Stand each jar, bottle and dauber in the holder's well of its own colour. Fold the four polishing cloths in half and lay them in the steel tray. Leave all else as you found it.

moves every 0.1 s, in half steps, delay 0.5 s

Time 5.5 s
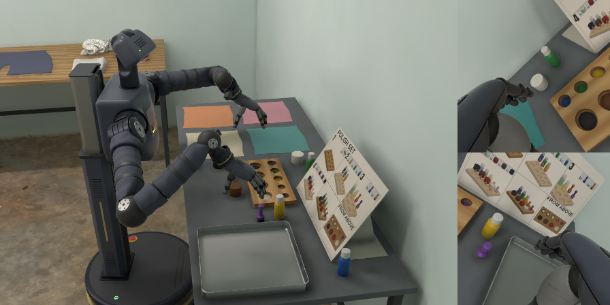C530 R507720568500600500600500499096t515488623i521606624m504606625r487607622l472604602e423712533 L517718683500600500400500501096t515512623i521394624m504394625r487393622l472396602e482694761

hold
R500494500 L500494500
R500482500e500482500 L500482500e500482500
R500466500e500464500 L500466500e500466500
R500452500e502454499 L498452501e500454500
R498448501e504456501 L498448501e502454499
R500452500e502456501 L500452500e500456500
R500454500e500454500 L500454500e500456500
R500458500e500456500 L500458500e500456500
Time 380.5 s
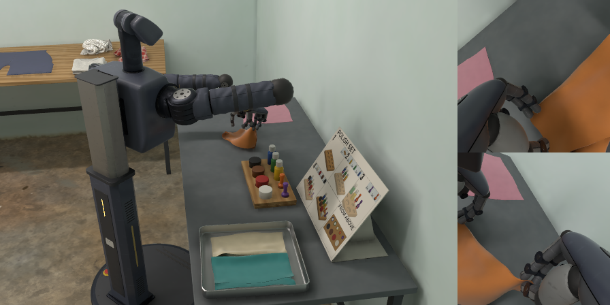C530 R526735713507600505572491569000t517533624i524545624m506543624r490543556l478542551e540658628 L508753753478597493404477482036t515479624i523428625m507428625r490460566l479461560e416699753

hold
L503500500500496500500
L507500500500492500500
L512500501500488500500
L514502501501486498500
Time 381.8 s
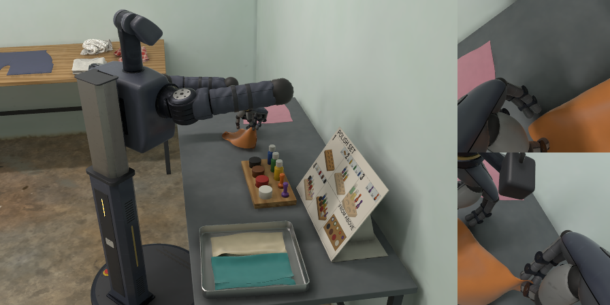C530 R526735713507600505572491569000t517533624i524545624m506543624r490543556l478542551e540658628 L514756753479597489409476466036t515479624i523428625m507428625r490460566l479461560e422699749

hold
hold
hold
L497498500t500496500i500505500m500505500
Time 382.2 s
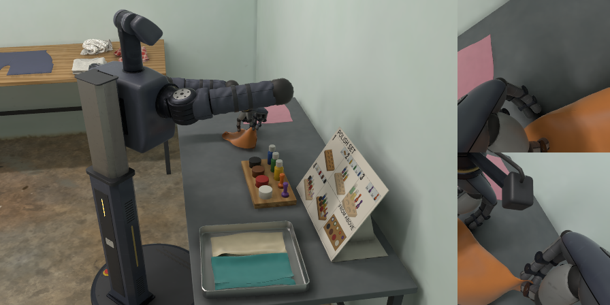C530 R526735713507600505572491569000t517533624i524545624m506543624r490543556l478542551e540658628 L514760753479597488410476463036t515479624i523428625m507428625r490460566l479461560e422700748

L497500500
L496502499t500496500i500505500m500506500
Lt500496500i500505500m500506500
L497500498i500505500m500506500
L497500498t500496500i500505500m500506500
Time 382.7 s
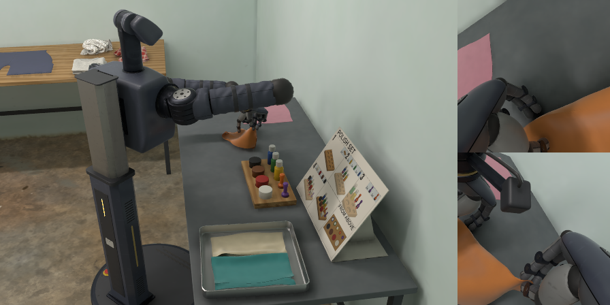C530 R526735713507600505572491569000t517533624i524545624m506543624r490543556l478542551e540658628 L514760753479597488410476463036t515479624i523428625m507428626r490460566l479461560e422700748

L496500499t500496500i500505500m500506500
L496500499t500496500i500505500m500506500
L497502498t500496500i500505500m500506500
L497502498t500496500i500506500m500506500
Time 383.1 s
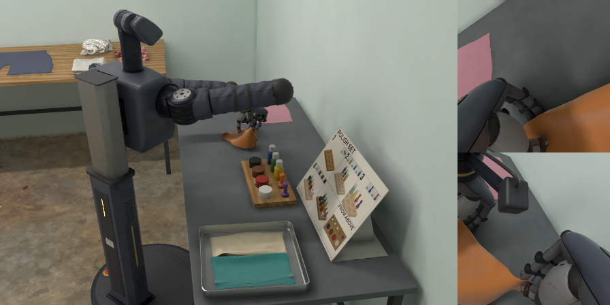C530 R526735713507600505572491569000t517533624i524545624m506543624r490543556l478542551e540658628 L514760752479597488410476463023t515473624i524435625m507436626r490460566l479461560e421701748

Lt500495500i500506500m500506499
L496500499t500495500i500507500m500507499
Lt500494500i500507499m500507499
Lt500493499i500507498
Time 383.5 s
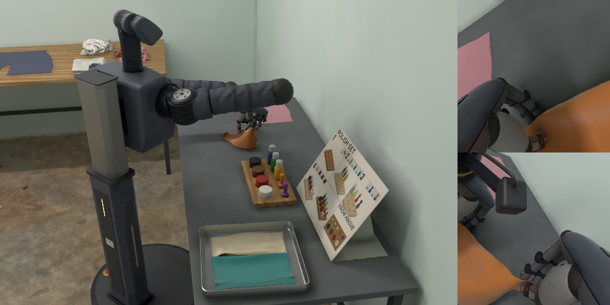C530 R526735713507600505572491569000t517533624i524545624m506543624r490543556l478542551e540658628 L513760752479597488410476463012t515469624i524441626m507443626r490460566l479461560e421701748

Lt501492499
Lt501489497i498506498m499506497
L500500500t502481494i496509497m498510495r500500497l501499498
Lt503475490i495512495m497513493
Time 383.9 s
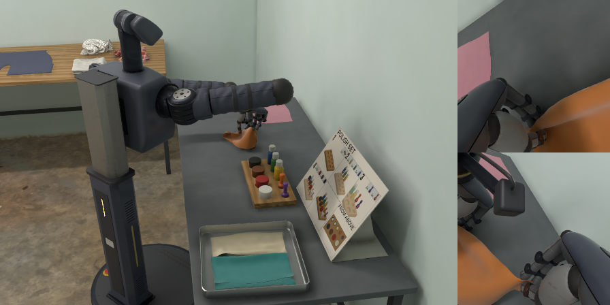C530 R526735713507600505572491569000t517533624i524545624m506543624r490543556l478542551e540658628 L512761752479597488410476463003t515466625i524447626m507450626r490460566l479461560e420701749

Li496512495r500500497l501499497
Lr500500497
Ll500500498
Lr500500497l500500498
